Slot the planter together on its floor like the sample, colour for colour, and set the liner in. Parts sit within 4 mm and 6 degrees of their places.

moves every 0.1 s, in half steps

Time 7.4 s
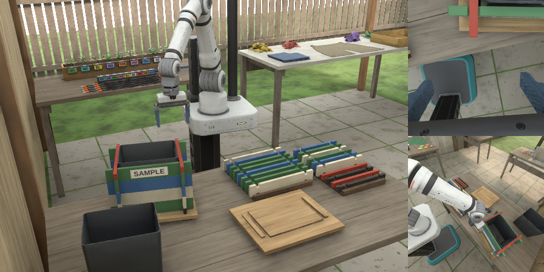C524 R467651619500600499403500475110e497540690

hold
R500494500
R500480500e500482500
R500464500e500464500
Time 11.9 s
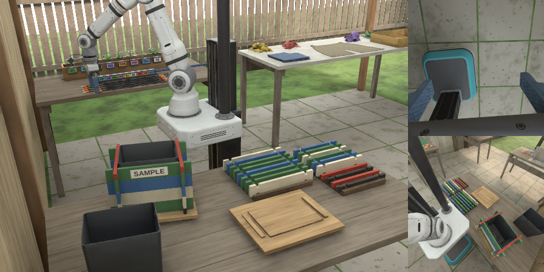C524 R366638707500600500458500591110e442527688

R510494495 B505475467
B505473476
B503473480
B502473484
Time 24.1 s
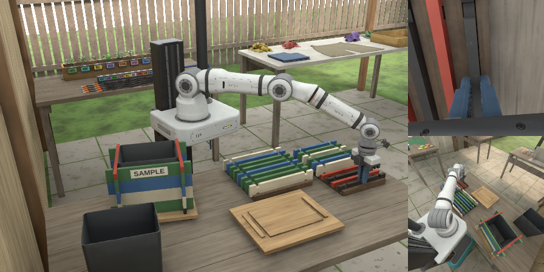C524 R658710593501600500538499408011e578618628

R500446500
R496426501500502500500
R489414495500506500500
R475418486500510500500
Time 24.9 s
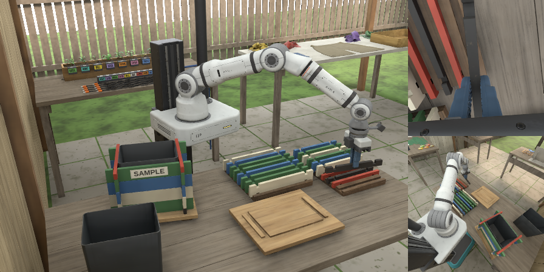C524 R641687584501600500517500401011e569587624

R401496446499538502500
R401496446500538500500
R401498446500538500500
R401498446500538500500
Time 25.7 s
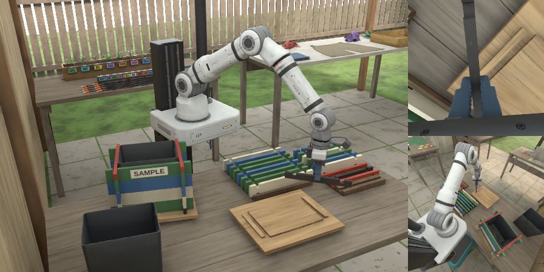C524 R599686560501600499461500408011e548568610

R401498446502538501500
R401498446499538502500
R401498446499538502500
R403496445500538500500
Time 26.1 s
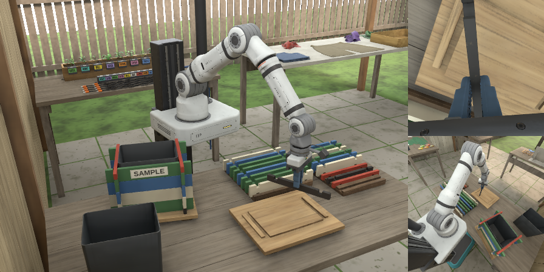C524 R581686550501600499439500421011e537564603

R401496446500538500500
R401496446500538500500
R401498446499538502500
R403498445499536502500
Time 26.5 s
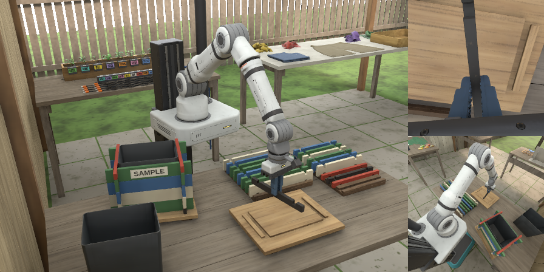C524 R560685538501600500419500441011e526562597

R412498452500532500500
R424496459500528500500
R446498472499522502500
R468498482499514502500
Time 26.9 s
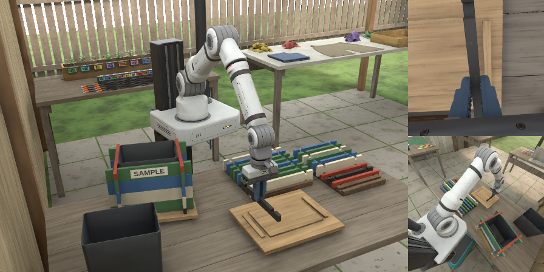C524 R543685529500600500408500460011e517563592

R486500492
hold
hold
hold
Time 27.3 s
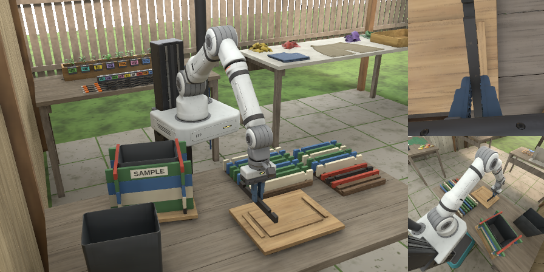C524 R542685528500600500408500462011e516563591

R500506500
R500516500
R500532500
R499544502
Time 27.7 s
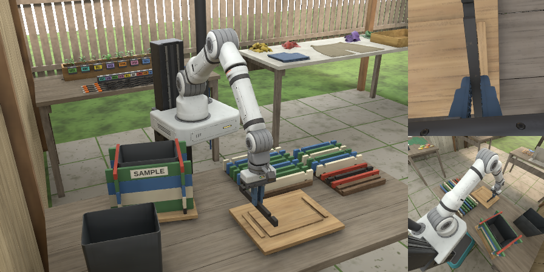C524 R542690528500600500408500462011e517565590

R500552500
R500556500
R500550500
R499542502
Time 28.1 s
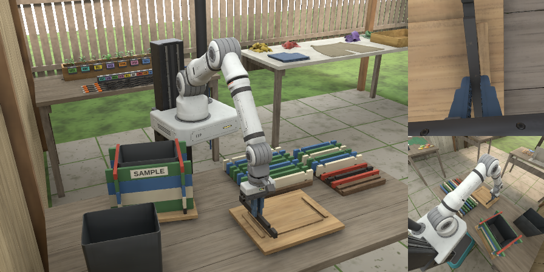C524 R542701528500600500408500462011e518572586

R499528502
R500516500
hold
hold
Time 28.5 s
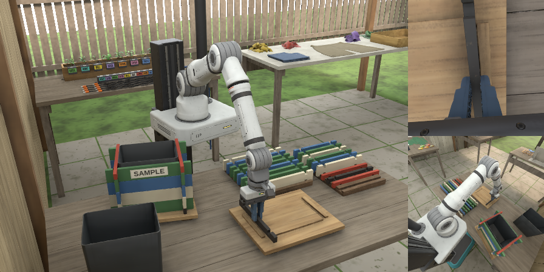C524 R542705528500600500408500462011e519575585

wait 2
R499500502
R499502502
R500508500
R500512500
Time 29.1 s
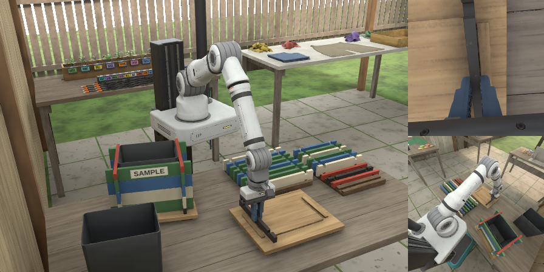C524 R542705528500600500408500462011e519576584

R500512500
R500508500
R500506500
R500506500
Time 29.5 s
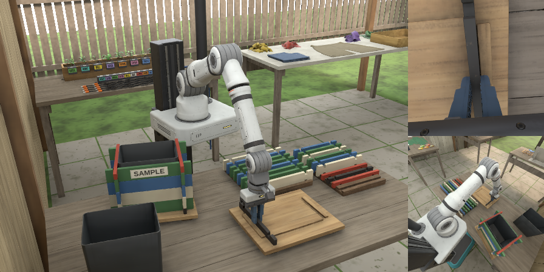C524 R542707528500600500408500462011e519577584

hold
hold
R499502502500500500513
hold
hold
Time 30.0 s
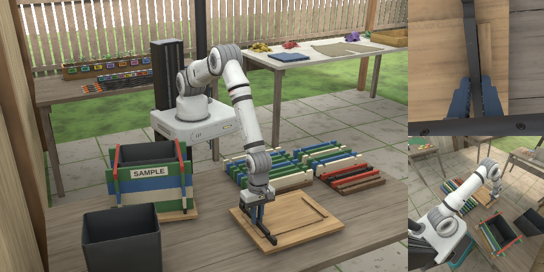C524 R542708528500600500408500462018e520578583

R500500500
R500496500
R500486500
R500474500
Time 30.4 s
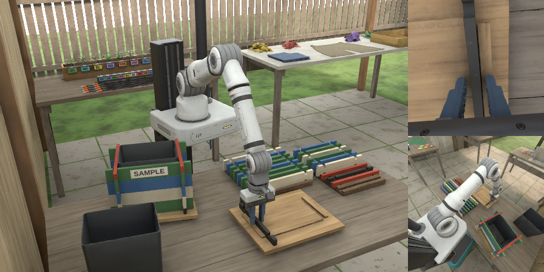C524 R542707528500600500408500462024e519577584

R505456504498498499500
R514444510498494499500
R531444523500488500500
R548452535502482501500
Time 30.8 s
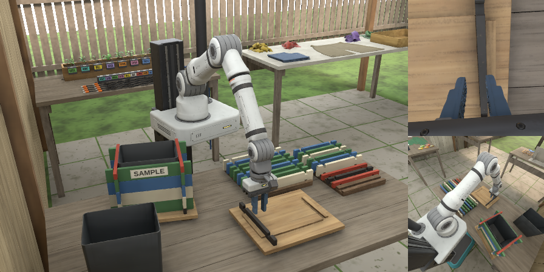C524 R545697531500600499410500457024e520569589

R567468549502472501500
R579484558500466500500
R586492564500464500500
R588492563501464498500
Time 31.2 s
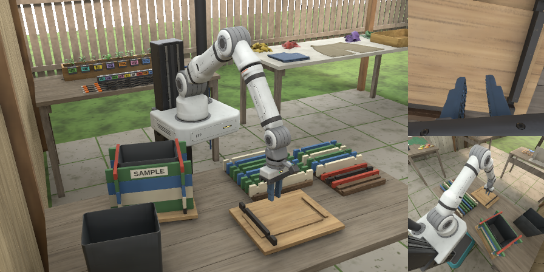C524 R559692541500600499420500441024e528565597

R588492563501464498500
R587494565500466500500
R587494565500466500500
R588492563500464500500
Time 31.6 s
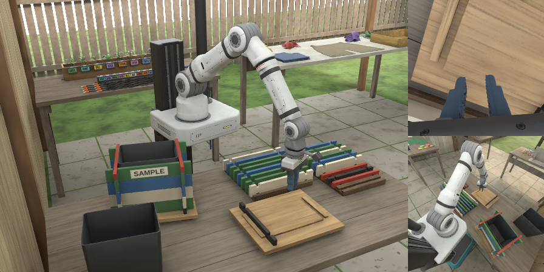C524 R580691556500600499440499420024e539563605

R586492562500464500500
R586494564500464500500
R587494565501464498500
R588492563502464499500
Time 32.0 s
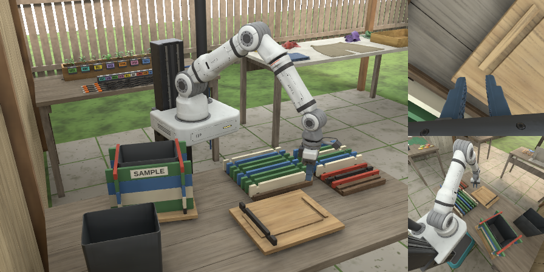C524 R598689570501600499464499407024e548564613

R588492563500464500500
R588492563500464500500
R587492565500466500500
R586492562500466500500
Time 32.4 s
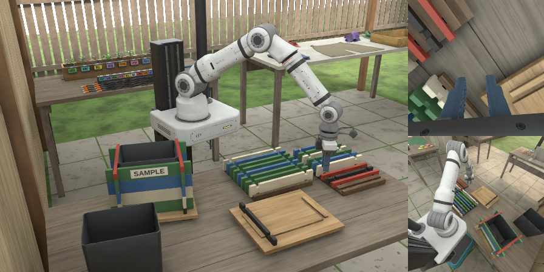C524 R617688584500600499490499401024e557568622

R586494562501464498500
R586494564501464498500
R588492563500464500500
R586492562500466500500
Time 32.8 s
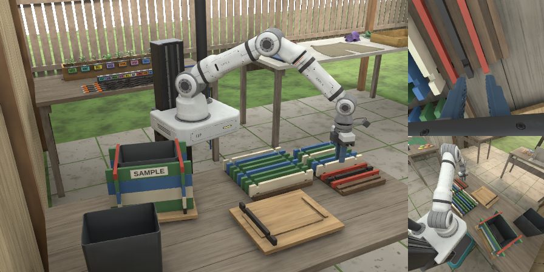C524 R636686598500600499516499401024e566574630

R578494556500468500500
R565494548501472498500
R546496534501480498500
R529498523500488500500
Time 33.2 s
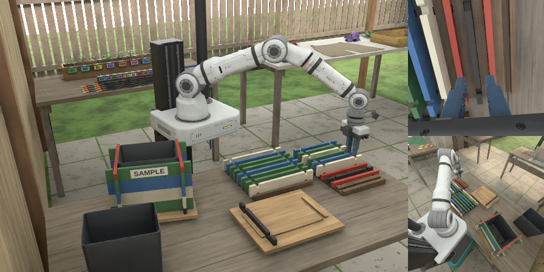C524 R650685608501600499536499407024e572582636

R514498510
hold
hold
hold
hold
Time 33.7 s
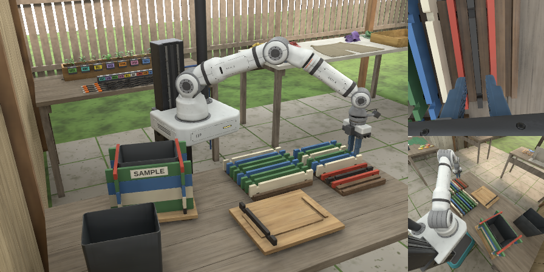C524 R651685609501600499538499407024e573583637

R500510500
R500524500
R500546500
R500564500
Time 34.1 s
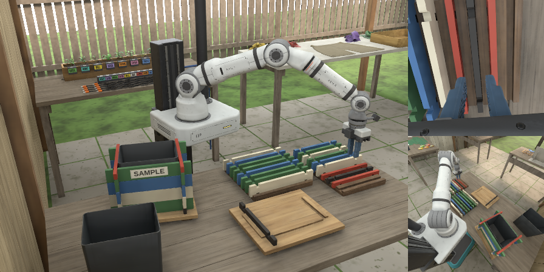C524 R651688609501600499538499407024e574586637

R500578500
R501580498
R500570500
R500554500
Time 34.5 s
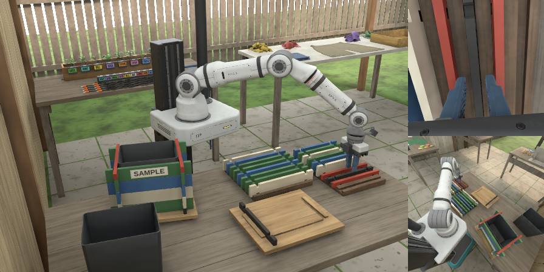C524 R652706609500600499538499407024e577597635

R500534500
R500518500
R500506500
hold
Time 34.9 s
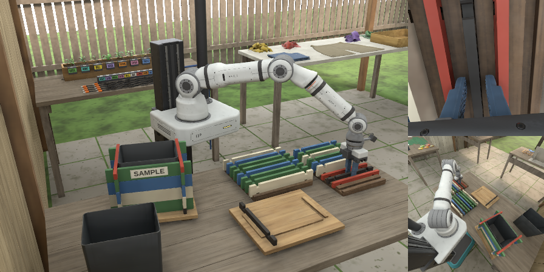C524 R652711609501600499538499407024e578601635

hold
R500498500500500500476
hold
hold
hold
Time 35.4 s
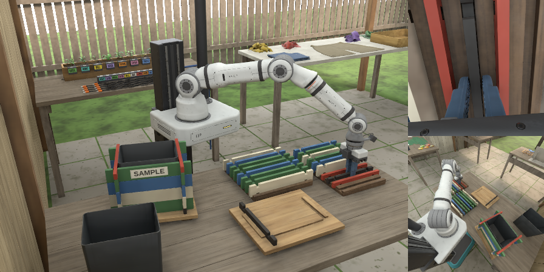C524 R652711609501600499538499407016e578601635

hold
hold
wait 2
R500488500
R500472500
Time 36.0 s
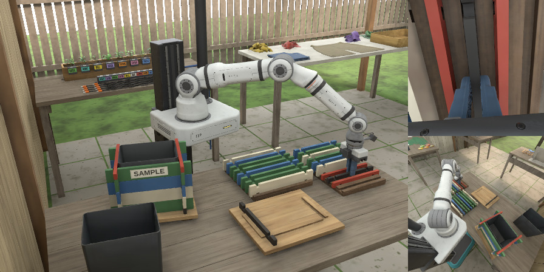C524 R652710609501600499538499407011e578600635

R500446500
R498426499
R493416496502504501500
R487420488502508501500
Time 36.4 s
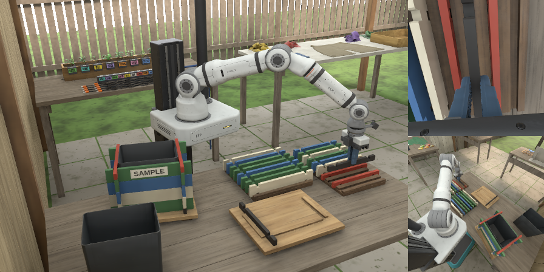C524 R651697609501600500537499407011e575590636

R478440477500518500500
R468460468500526500500
R460480459500532500500
R453492453500536500500
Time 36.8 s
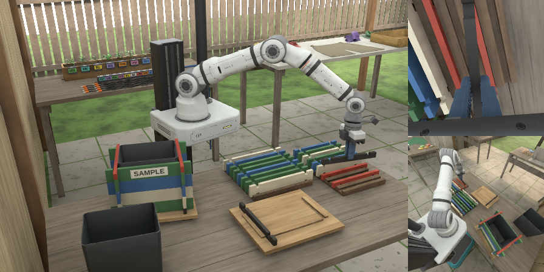C524 R644687601501600500517500401011e570581633

R452498451500538500500
R452498451499538502500
R452496451499538502500
R452498451500538500500
